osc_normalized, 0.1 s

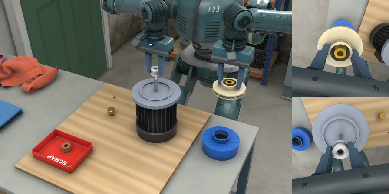R 498 4 276, 0 -1 -100, 1 -100 1, 31. L 497 254 300, 0 0 -100, 0 -100 0, 47. Base. Camera 1435 504 936, -70 -41 -59, -48 88 -3

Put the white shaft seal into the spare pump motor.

[0.000, 0.001, -0.033, 0.000, 0.000, 0.000, 1.00, 0.000, 0.000, 0.000, 0.000, 0.000, 0.000, 0.31, 0.000, 0.000, 0.000]
